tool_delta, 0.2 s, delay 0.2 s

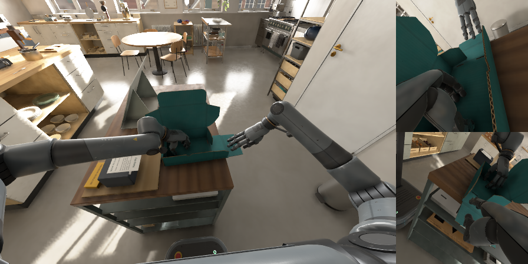R 259 528 401, 7 100 0, -99 7 -11, 49, tips 28 82 94, 33 143 96, 6 153 101, -22 147 94. L -85 531 391, 1 100 0, -79 1 -61, 46, tips 17 -15 124, 26 -77 125, 6 -77 125, -15 -77 121. Base. Camera 1410, 0 72 69, 100 0 0

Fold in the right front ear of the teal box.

R584506507500501500501t500500499i500500500m500500500r500500500 L500502515498501500485t502493500i500500500m500497501r500500500 B500500500
